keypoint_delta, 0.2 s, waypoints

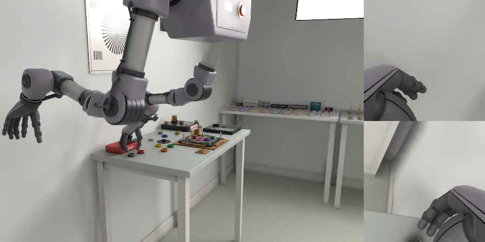R -238 394 1376, 0 100 0, -85 0 -53, 41, tips 15 19 125, 23 75 126, 5 75 126, -11 40 66, -27 38 59. L -521 244 996, 0 100 0, 83 0 -56, 96, tips 15 12 123, 26 -105 124, 5 -106 125, -16 -106 122, -40 -102 103. Base. Camera 434, 0 19 98, 100 0 0

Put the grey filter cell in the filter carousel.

R499501499504500503496500498t500500500i500501500r500500500l500500500 L500500500500500500500500500 B500500500
